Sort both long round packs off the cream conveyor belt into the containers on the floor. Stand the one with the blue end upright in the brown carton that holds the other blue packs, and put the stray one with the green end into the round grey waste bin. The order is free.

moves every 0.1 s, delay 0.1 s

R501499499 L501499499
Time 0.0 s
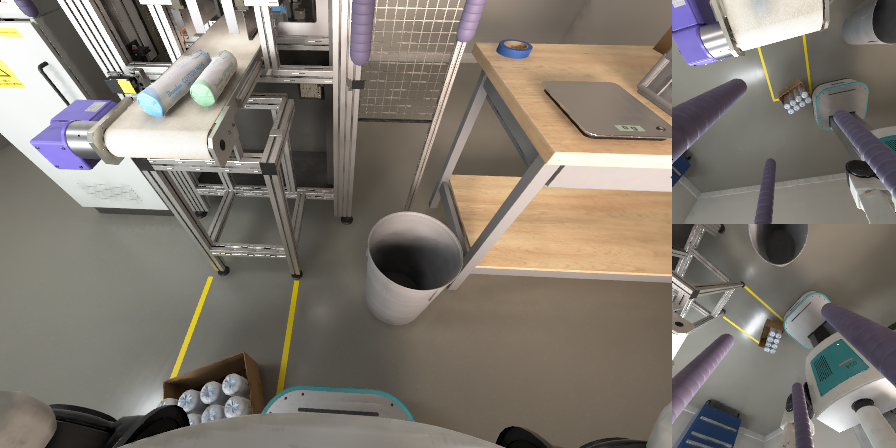C552 R515523325500600500600500496116e592495274 L388526354500600500600500496116e427486267 E503552

E510501
E535502
E565504
E586505
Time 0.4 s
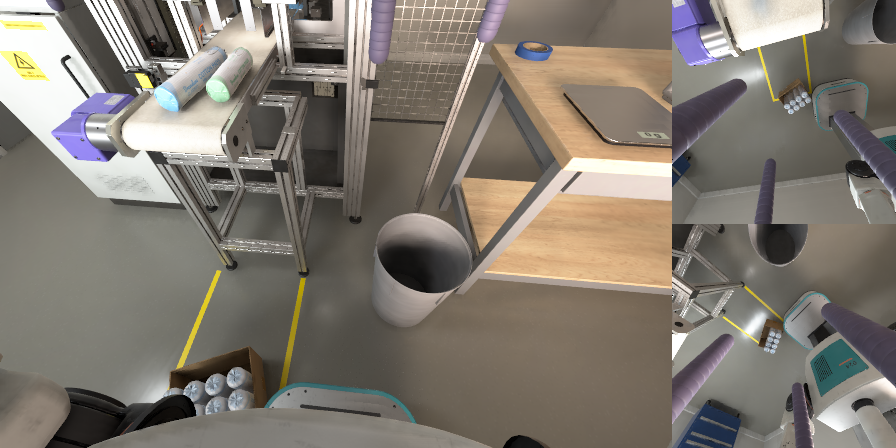C552 R523523324500600500599500488116e595495267 L399526363500600500599500488116e430486273 E508552

E586505
E565504
hold
hold
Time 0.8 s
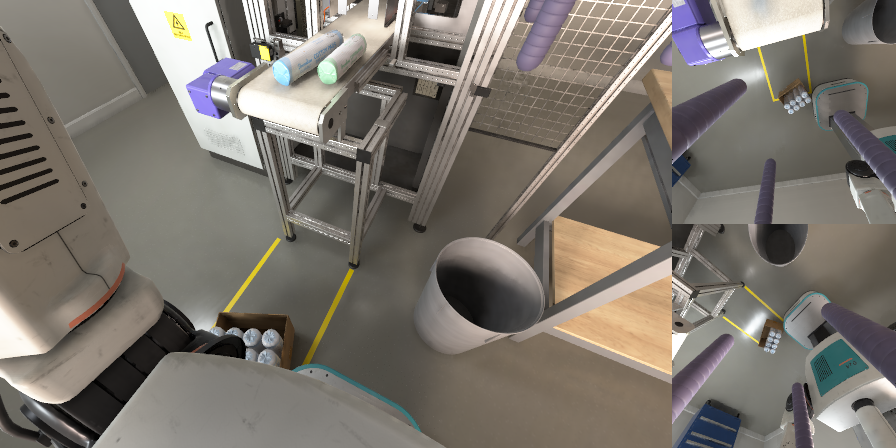C553 R553523312500600500590500456116e601495235 L448526390500600500590500456116e448486295 E527553

hold
hold
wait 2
L501499498500500500488
L503501500501499500500
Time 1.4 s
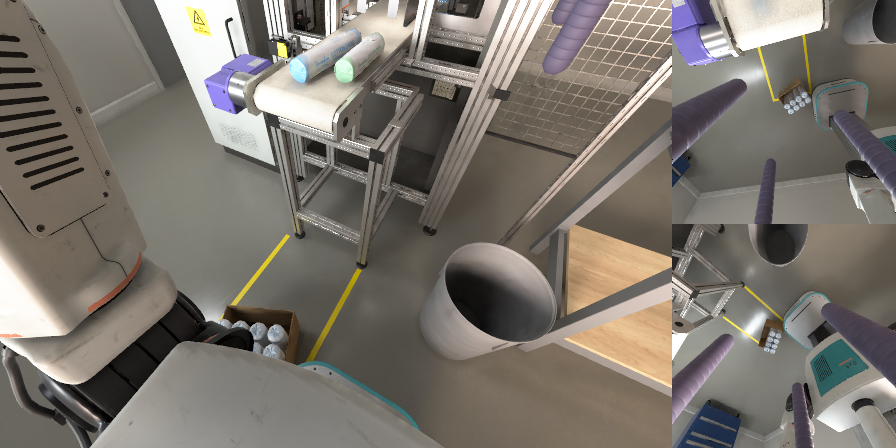C553 R555523311500600500588500453116e601495231 L453526392500600500588500453116e450486296 E529553

L506503504502497500500
L511507508502495500500
L516511512503492501500
L522515517504489501500
